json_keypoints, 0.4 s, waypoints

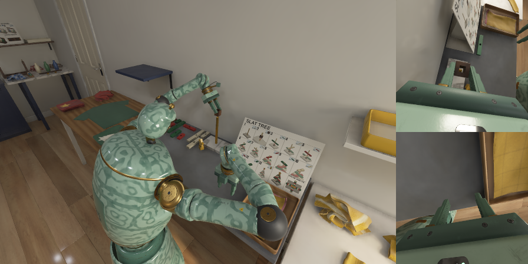R 393 -247 102, 0 0 -100, 21 -98 0, 59. L 661 124 281, 13 -60 -79, -98 -22 1, 32. Base. Camera -44 -625 789, 50 67 -55, 80 -60 -1
{"right": {"points": [393.1, -247.5, 221.7, 384.4, -208.3, 101.9, 401.1, -285.8, 101.6]}, "left": {"points": [646.0, 196.0, 375.3, 636.3, 117.9, 281.1, 686.6, 129.3, 280.6]}, "base": [0.0, 0.0, 0.000]}

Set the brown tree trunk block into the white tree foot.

{"right": {"points": [393.0, -247.4, 221.8, 384.3, -208.3, 101.9, 401.0, -285.8, 101.6]}, "left": {"points": [645.4, 196.3, 364.4, 637.5, 118.7, 270.1, 684.1, 129.2, 269.7]}}
